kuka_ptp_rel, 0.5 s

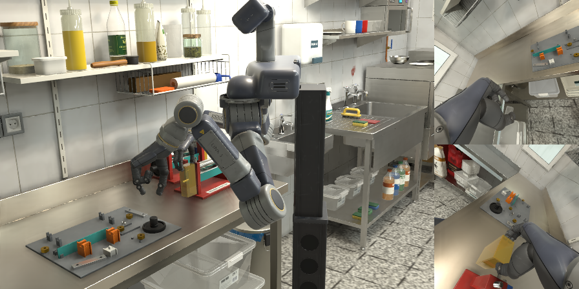R joints 84 49 -72 85 85 -90 -66, 406 -345 164, -6 6 -100, 47 88 3, 53, tips 15 14 124, 24 81 125, 6 81 125, -10 43 56, -22 42 51. L joints 106 57 -40 115 79 -108 -11, 283 459 362, 0 0 -100, -100 0 0, 15, tips 15 -26 124, 15 -68 125, 6 -43 74, -10 -40 66, -22 -39 60. Torso joints 784. Base. Camera -94 1497 768, 19 -95 -26, -98 -18 -3

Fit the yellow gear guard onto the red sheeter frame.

R: PTP_REL {A1 0.10, A2 -0.02, A3 -0.01, A4 0.07, A5 0.01, A6 -0.03, A7 -0.03}
R: GRIP(37.7)
L: PTP_REL {A1 0.07, A2 -0.01, A3 0.06, A4 0.07, A5 0.08, A6 -0.05, A7 0.00}
SET_base({forward -5.0, left -9.3, turn_left 0.00})
